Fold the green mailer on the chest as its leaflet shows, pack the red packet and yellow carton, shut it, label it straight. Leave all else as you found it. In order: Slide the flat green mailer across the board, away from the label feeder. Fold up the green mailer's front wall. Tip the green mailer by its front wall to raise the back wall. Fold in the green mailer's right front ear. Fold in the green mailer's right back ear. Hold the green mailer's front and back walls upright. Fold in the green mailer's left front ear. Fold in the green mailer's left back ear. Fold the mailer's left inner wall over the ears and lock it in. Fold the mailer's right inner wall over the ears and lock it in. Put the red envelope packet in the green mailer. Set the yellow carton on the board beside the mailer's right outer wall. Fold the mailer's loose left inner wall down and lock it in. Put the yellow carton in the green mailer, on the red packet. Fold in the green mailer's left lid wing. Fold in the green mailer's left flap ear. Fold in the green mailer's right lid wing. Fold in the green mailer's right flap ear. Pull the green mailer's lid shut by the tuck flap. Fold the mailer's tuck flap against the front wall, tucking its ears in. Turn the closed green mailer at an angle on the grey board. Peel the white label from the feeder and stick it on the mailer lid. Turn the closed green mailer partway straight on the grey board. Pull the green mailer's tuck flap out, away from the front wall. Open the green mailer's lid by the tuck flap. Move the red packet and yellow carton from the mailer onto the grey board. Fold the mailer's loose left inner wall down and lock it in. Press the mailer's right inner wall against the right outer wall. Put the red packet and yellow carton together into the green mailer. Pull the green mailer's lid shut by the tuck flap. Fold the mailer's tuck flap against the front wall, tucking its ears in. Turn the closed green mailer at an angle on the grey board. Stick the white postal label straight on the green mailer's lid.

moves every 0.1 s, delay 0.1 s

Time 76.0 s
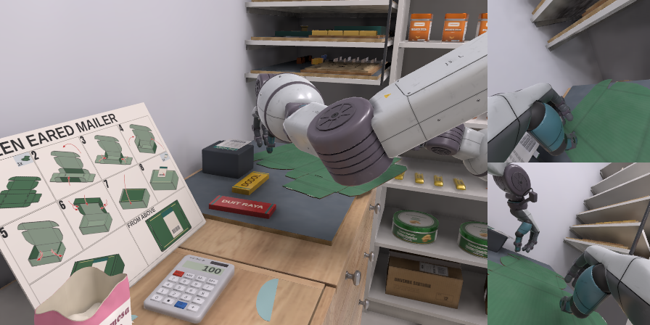C519 R595591548451572549461431561032t522532653i530584654m506584654e747597497 L519590565508598519531516406029t521467653i530418654m506417654e546546419

R526508451505495508500e543492466 L482501525498500495500
R525507451505495508500e541489469 L482501525498499495500
R526508451504495508500e540487472 L483503525498499495500
R524510454504495508500e536487479 L484503523499500496500
R515522471503497506500e522491491 L490512515499500498500
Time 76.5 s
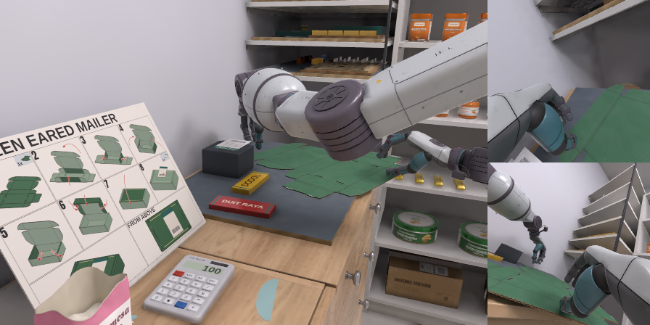C519 R608594523437560550467422552032t522532653i530584654m506584654e768592482 L510590577518597515532509406029t521467653i530418654m506417654e548540439

R503533491 L496522505
R487526511 L499527501
R478511521t500502500i500499500m500498500 L499524499
R481499518t500506500i500496500m500495500 L500514500
R493498508
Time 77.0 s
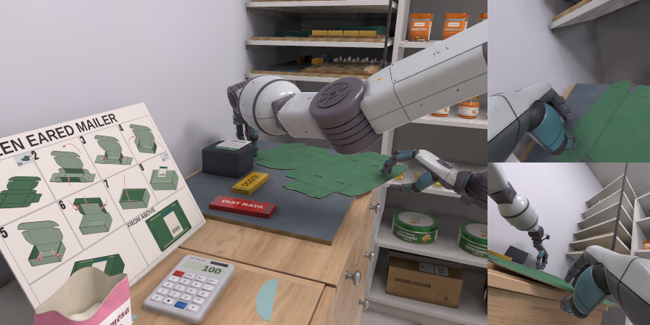C519 R605603524434556551470419550030t522533653i530584654m506583654e763593485 L509598580519597515532508406028t522466653i530418654m506417654e551541443

R499498501t500505500i500496500m500495500 L501509500
R499497501t500504500i500496500m500495500
R497497502t500504500i500496500m500495500 Lt499501501
R497497502t500502500i500495500m500495500
R498497502t500499500i500495500m500495500 Lt499501501
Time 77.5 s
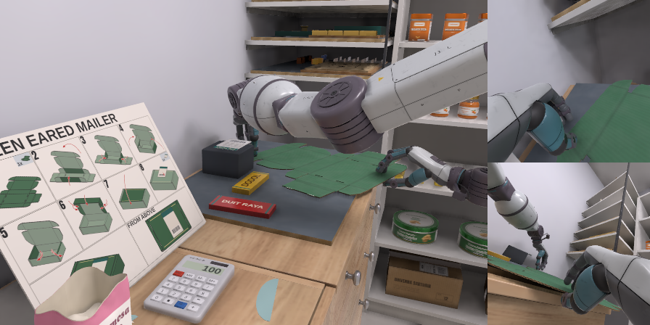C519 R604602525434556550469419550015t522540654i530577655m506575655e763594484 L509598580519597514532508406028t522465653i530418654m506417654e551541443

R498497502i500495500m500495500
R498497502i500495500m500494500
R498497502i500495500m500500499 Lt498502500
R498498502i500495500
Ri500495500
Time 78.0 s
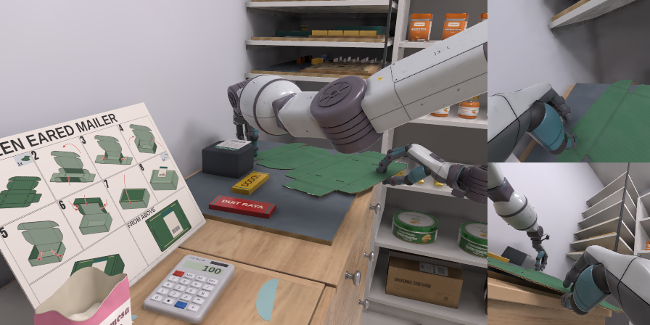C519 R604600525434556550469419550012t522538654i530569655m506570655e762594484 L509598580518597514532508406028t522465653i530418654m506417654e551541443

Rt500507499i500497499m500498500 Lt498502501
Rt501518495i500492496m500494498
Rt503527490i499487493m501491496
Rt503527490i499486493m501489495
Rt503523491i499485494m501488495
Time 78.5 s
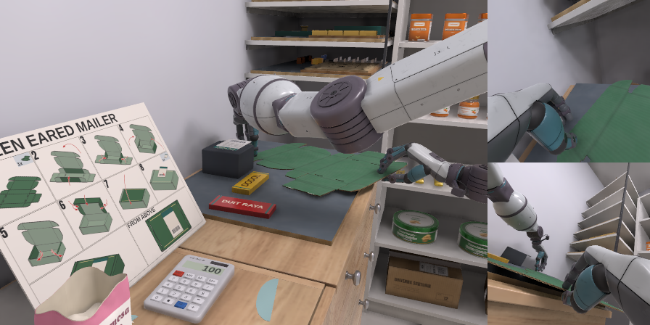C519 R603600525434556550469419550001t522545652i529564653m506571654e762594485 L509598580518597514532508406028t521466653i530418654m506417654e551541443

R498502502m500488495
Lt498503500
Rt503523491
hold
hold
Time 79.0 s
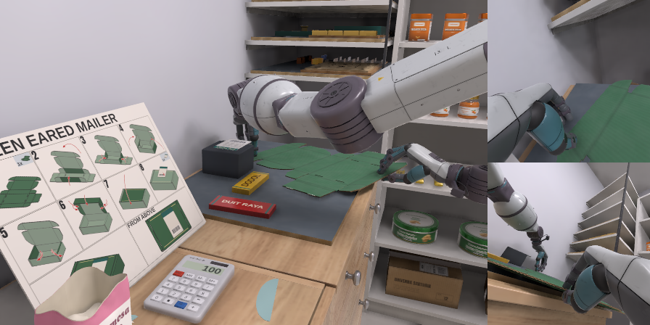C519 R603600525434556550469419549001t521545652i529563653m505569654e762594485 L509598580518597514532508406028t521466653i530418654m506417654e551541443

Rt502512496i500493497m501494497
Rt501500500i500499500m501500500
Rt500499500i500501500m500501500 Lt499503501
hold
hold
hold
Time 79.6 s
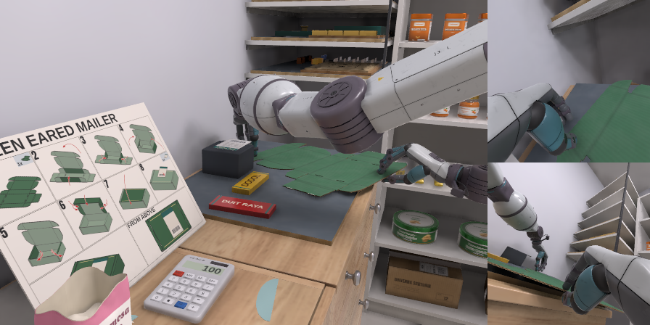C519 R603600525434556550469419550005t521541653i529564653m506570654e762594485 L509598580518597514532508406028t521466653i530418654m506417654e551541443

Rt501504500i501501501m500499500
Rt502515496i501494498m501495498
Rt503525491i500487494m501492496
Rt504527489i499484492m501490495
Rt503525490m500489495
hold
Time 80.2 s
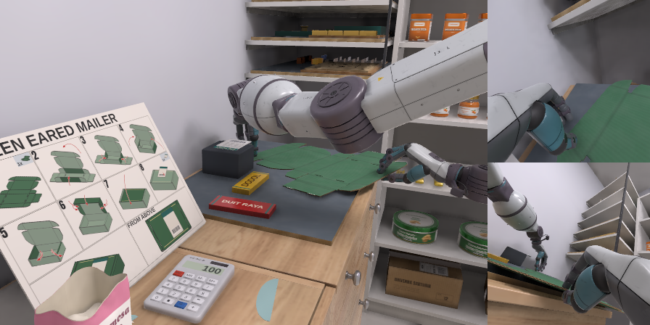C519 R603600525434556551469419550001t521546652i528564653m506570654e762594485 L509598580518597514532508406028t522466653i530418654m506417654e551541443

R499499501499500499500t504524491 Lt498503501
R497489503497499498500
R495478505496499496500e495502503
R494471507495499495500e491503507
R493469508495499495500e488504513 Lt499504501
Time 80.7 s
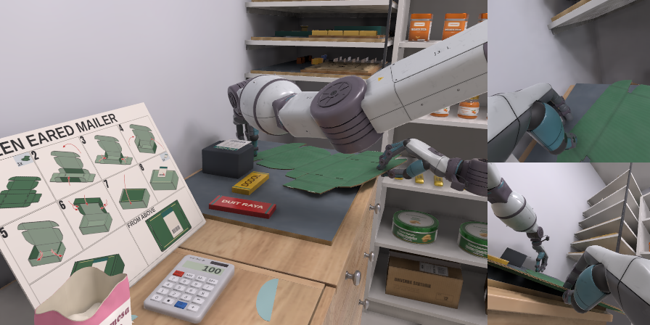C519 R602594526435559548466421552000t520546652i528563653m505569654e761595486 L509598580518597514532508406028t521466653i530418654m506417654e551541443

R489468512493499493500e480505523
R485467516491499491500e470505534
R481465518490498490500e462504541
R480467518490497490500e456502544 Lt500506501
R477471521489497489500e449500546 Lt501507501
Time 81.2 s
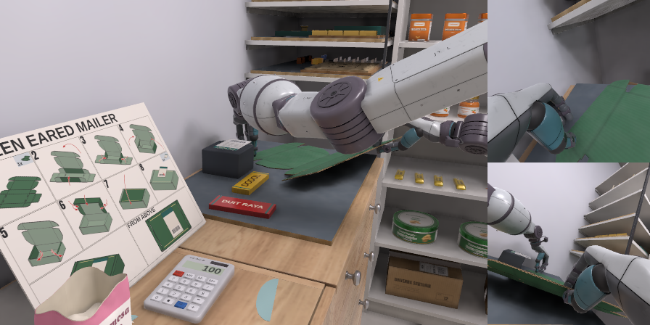C519 R597577532443573538455434560000t520546652i528563653m505567653e746596502 L509598580518597515532508406026t519464653i530418654m506417654e551541443

R474475525488497487500e442497547
R471477528488497487500e437493546 Lt502509501
R471480529488497487500e436489543 Lt503509501
R471485529487497487500e439486538 Lt503509501
R470490529487497487500i501483493m501494497e442483534 Lt503509502
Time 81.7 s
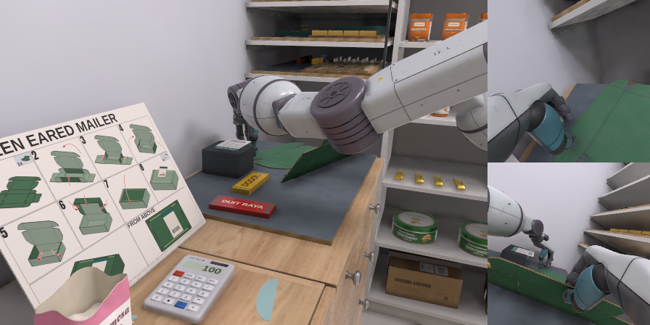C519 R585566543458589519441457568000t520547651i528564653m505567653e716593523 L508598580518597515532508406026t520464652i530418654m506417654e551542443

R470493530488497487500 Lt503510502
R471497530488498487500
R472503529489498488500 Lt503510502
R474508527489498489500t504521492i503482491e464480520 Lt503510502
R475512526490498489500e473476526 Lt503510502
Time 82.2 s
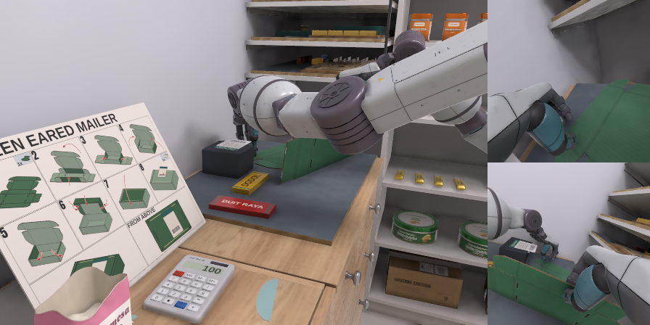C519 R572562555477597498431485571000t520548651i526565654m506566653e692582536 L508598580518597515532508406027t522465652i530418654m506417654e551542443

R474516527490498489500e477473531 Lt502510502
R468524532489497488500t502522491i497484493e472472526 Lt502510502
R463534536487496487500e470469526 Lt502509502
R463545536487497487500e473468524
R471547530490498489500e482474520 Lt501508502
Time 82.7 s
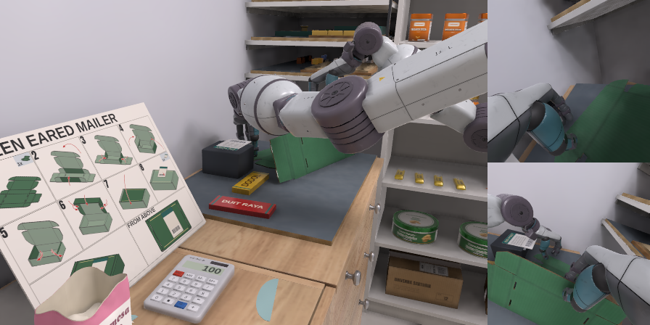C519 R557567570497598479427512567000t524552650i531568655m506568653e676565551 L509598580518597515532508406030t524468653i530418654m506417654e551542443

R494525508498500497500e504494509
R517499485505501505500e527514501 Lt496505501
R530484471510502510500 Lt495503501
R533483468511502511500 Lt494502500
R533492468511503510500 Lt493502500
